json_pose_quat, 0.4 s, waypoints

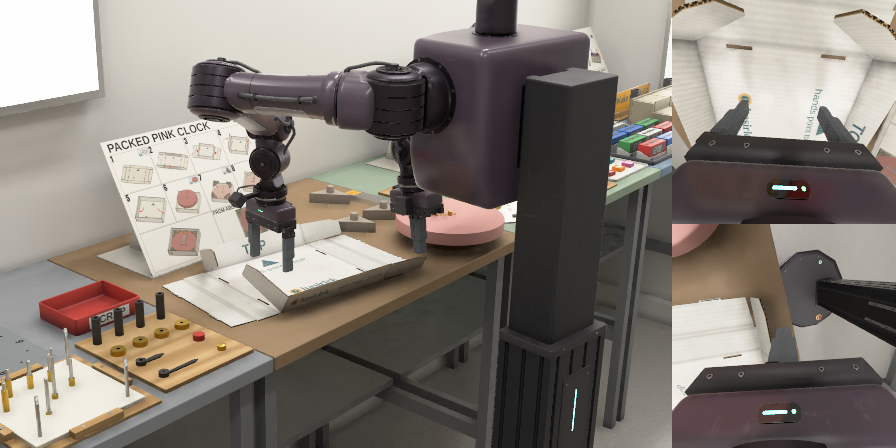R 287 -86 72, -17 1 -99, -99 4 17, 0. L 472 160 56, -1 0 -100, 100 -3 -1, 100. Base. Camera -1012 1343 802, 69 -64 -33, -67 -74 1
{"right": {"position": [0.287, -0.086, 0.072], "rotation": [0.059, 0.691, -0.718, -0.060], "gripper": 0.000}, "left": {"position": [0.472, 0.160, 0.056], "rotation": [0.004, -0.719, -0.695, 0.001], "gripper": 0.100}, "base": [0.000, 0.000, 0.000]}

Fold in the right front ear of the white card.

{"right": {"position": [0.287, -0.086, 0.062], "rotation": [0.058, 0.691, -0.718, -0.061]}, "left": {"position": [0.472, 0.160, 0.047], "rotation": [0.004, -0.719, -0.695, 0.000]}}
